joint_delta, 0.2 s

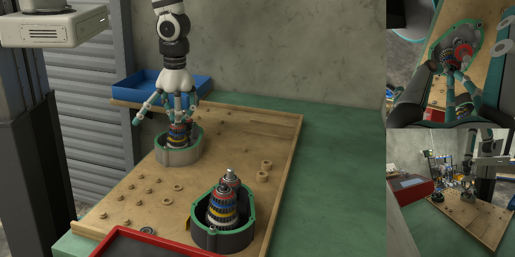R joints 17 37 129 0 14 25, 425 -113 130, 1 0 -100, 74 -67 1, 12, tips 0 -15 146, 113 -37 129, 8 11 145, -7 11 145, -112 -37 129. Torso joints 838. Base. Camera 527 -1002 527, -6 90 -43, 100 6 0

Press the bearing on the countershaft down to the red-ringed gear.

R500526494499487501509t500499501i500500500m503505504r496505504l500500500 T498 B500500500
